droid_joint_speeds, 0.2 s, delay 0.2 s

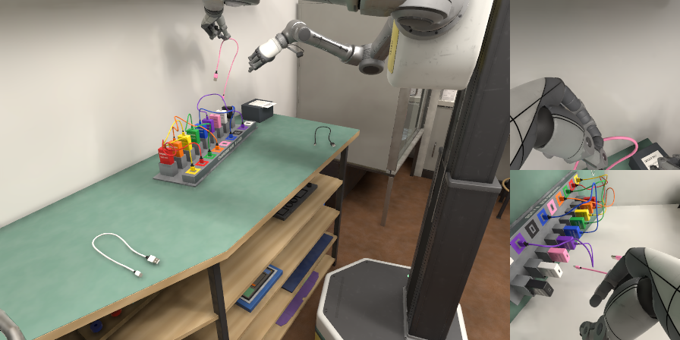R joints 14 49 -8 118 53 -56 -59, 667 -366 1081, 74 -20 -64, 26 97 0, 11, tips 15 31 134, 17 70 135, 7 47 80, -11 44 71. L joints 97 18 -83 69 88 -36 64, 733 -243 1215, -22 -50 -84, -92 40 0, 0, tips 19 -47 124, 20 -57 125, 7 -48 68, -11 -46 60. Torso joints 849. Base. Camera 151 986 1373, 32 -82 -48, -94 -34 -4

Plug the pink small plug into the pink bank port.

[0.28, -0.22, -0.32, -0.10, -0.17, -0.04, 0.05, 0.89, 0.000, 0.000, 0.000, 0.000, 0.000, 0.000, 0.000, 0.000, 0.000, 0.000, 0.000, 0.000, -0.02, -0.11, 0.09, -0.27, 0.09, -0.03, -0.17, 1.00, 0.000, 0.000, 0.000, 0.000, 0.000, 0.000, 0.000, 0.000, 0.000, 0.000, 0.000, 0.000, -0.001, 0.000, 0.000, 0.00]
